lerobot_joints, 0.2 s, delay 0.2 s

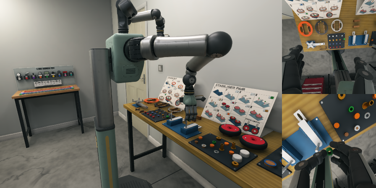R joints 94 54 -117 129 -74 -13 -87, 367 -270 118, -2 -8 -100, -33 -94 8, 13, tips 0 -14 143, 23 11 145, 0 17 147, -23 10 145. L joints -19 146 51 110 -82 54 -120, 431 224 529, 0 0 -100, 0 -100 0, 126, tips 0 76 145, 23 -74 147, 0 -74 147, -23 -74 147. Torso joints 871. Base. Camera -208 -980 495, 34 91 -24, 93 -36 -3
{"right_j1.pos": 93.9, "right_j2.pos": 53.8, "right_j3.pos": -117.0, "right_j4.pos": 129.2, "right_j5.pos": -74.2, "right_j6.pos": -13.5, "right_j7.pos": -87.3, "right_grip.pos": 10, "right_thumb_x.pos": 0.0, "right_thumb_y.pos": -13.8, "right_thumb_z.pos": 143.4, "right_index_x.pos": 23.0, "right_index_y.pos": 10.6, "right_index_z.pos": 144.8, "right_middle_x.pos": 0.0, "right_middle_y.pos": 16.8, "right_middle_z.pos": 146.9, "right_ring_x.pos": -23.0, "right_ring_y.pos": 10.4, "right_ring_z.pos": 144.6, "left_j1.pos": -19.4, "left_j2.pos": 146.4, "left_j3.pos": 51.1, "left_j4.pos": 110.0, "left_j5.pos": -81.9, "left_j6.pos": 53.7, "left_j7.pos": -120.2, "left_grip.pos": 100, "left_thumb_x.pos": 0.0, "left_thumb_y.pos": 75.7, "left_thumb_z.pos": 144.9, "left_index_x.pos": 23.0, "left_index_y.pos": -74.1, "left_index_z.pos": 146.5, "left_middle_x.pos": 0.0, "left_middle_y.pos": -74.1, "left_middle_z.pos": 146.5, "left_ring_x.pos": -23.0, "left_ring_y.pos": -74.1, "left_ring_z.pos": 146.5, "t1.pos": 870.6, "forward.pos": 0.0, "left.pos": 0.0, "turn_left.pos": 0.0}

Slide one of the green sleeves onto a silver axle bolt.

{"right_j1.pos": 97.5, "right_j2.pos": 35.2, "right_j3.pos": -118.4, "right_j4.pos": 131.0, "right_j5.pos": -71.8, "right_j6.pos": -10.7, "right_j7.pos": -82.3, "right_grip.pos": 0, "right_thumb_x.pos": 0.0, "right_thumb_y.pos": -8.6, "right_thumb_z.pos": 141.9, "right_index_x.pos": 23.0, "right_index_y.pos": 10.8, "right_index_z.pos": 144.7, "right_middle_x.pos": 0.0, "right_middle_y.pos": 5.8, "right_middle_z.pos": 142.9, "right_ring_x.pos": -23.0, "right_ring_y.pos": 9.8, "right_ring_z.pos": 144.6, "left_j1.pos": -19.4, "left_j2.pos": 146.3, "left_j3.pos": 51.3, "left_j4.pos": 109.9, "left_j5.pos": -82.2, "left_j6.pos": 53.7, "left_j7.pos": -120.3, "left_grip.pos": 100, "left_thumb_x.pos": 0.0, "left_thumb_y.pos": 75.7, "left_thumb_z.pos": 144.9, "left_index_x.pos": 23.0, "left_index_y.pos": -74.1, "left_index_z.pos": 146.5, "left_middle_x.pos": 0.0, "left_middle_y.pos": -74.1, "left_middle_z.pos": 146.5, "left_ring_x.pos": -23.0, "left_ring_y.pos": -74.1, "left_ring_z.pos": 146.5, "t1.pos": 869.7, "forward.pos": 0.1, "left.pos": 0.1, "turn_left.pos": 0.0}
